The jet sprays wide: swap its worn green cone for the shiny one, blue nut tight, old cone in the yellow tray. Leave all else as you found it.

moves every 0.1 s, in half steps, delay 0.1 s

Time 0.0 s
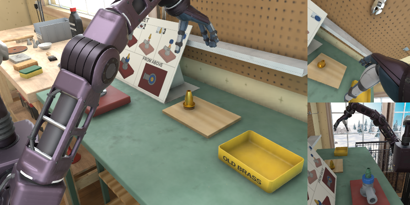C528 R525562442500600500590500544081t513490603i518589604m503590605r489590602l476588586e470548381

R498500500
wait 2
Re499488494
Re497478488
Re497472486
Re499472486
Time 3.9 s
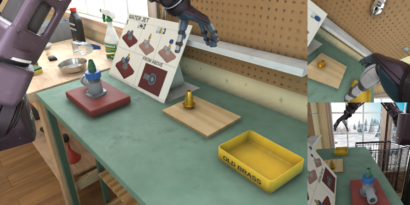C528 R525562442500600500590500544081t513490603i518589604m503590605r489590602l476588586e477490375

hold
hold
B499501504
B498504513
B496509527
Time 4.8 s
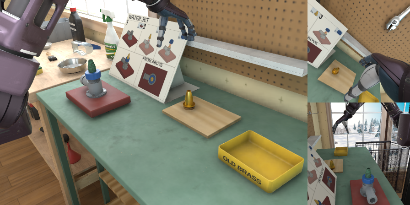C528 R509562462500600500583500555081t513490603i518589604m503590605r489590602l476588586e472491388

B487523574
B487523576
B487523576
B488522572
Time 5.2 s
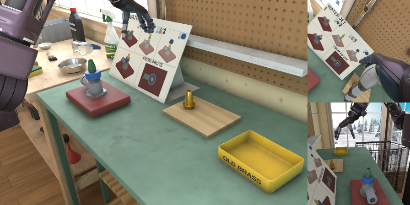C528 R479562490500600500569500572081t513490603i518589604m503590605r489590602l476588586e459491408

B489521566
B490519558
B492515548
B494511537
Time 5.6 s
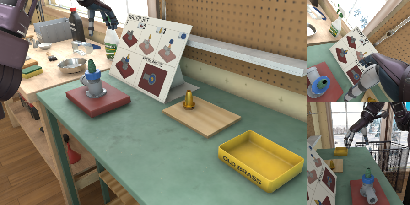C528 R448562508500600500554500584081t513490603i518589604m503590605r489590602l476588586e443491425

B496507523
B498503510
hold
hold
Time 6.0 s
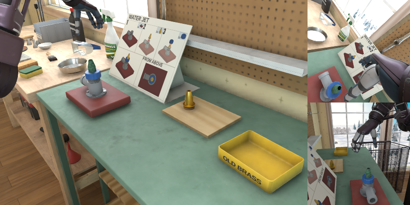C528 R438562512500600500549500587081t513490603i518589604m503590605r489590602l476588586e436491430

hold
hold
hold
R495508494500510500500t500505501i500495501m500495500r500495500l500497502e494502505
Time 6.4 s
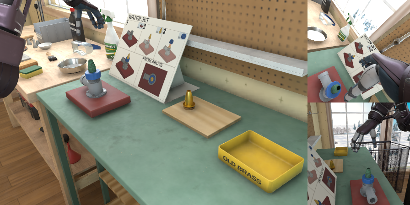C528 R438562512500600500549500587081t513490603i518589604m503590605r489590602l476588586e437491430

R497518490500524500500e489504509
R495532486500546500500t500505501i500494501m500495500r500495500l500497502e478510520
R492542485500566498500i500499500m500499500r500496500l500497502e475520533
R493546487500578498500t500511502i500495501m500498500e480532544
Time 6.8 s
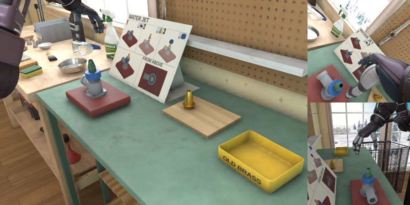C528 R438566510499600500566500575076t513495604i518583606m503584605r490584602l476585588e435491432

R493542489500580498500t500502500i500499500m500497500e489544549
R495542490500582500500t500508501i500496501e499554552
R495544490500582500500t500516500i500492501m500495500e505564554
R497546492500578500500t500497499i500501499m500499500e507572554
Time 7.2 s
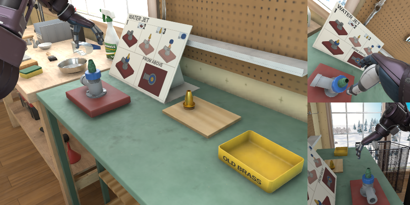C528 R437575508500600500596500529066t513502606i518579606m503582605r490582602l476583589e432499441

R497548494500570500500m500501500e491564547
R498540496500550500500t500488499e481544532
R498526498500526498500e480522518
R498512498i500501500
